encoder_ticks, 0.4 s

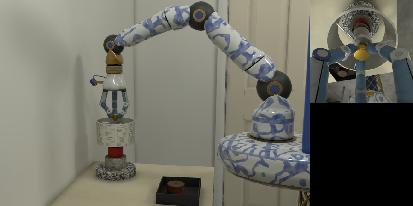R joints -6 40 -1 74 0 66 130, 613 56 231, 0 -1 -100, -56 -83 1, 21, tips 0 -18 146, 17 9 146, -17 8 146. Torso joints 566. Base. Camera -10 1356 489, 33 -93 -15, -94 -34 0
1976,2506,2042,2885,2046,2803,3527,21,0,-18,146,17,9,146,-17,8,146,566,0,0,2048

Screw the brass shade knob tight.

1960,2507,2014,2882,2066,2806,3628,6,0,-7,141,2,3,139,-2,1,138,566,0,0,2048
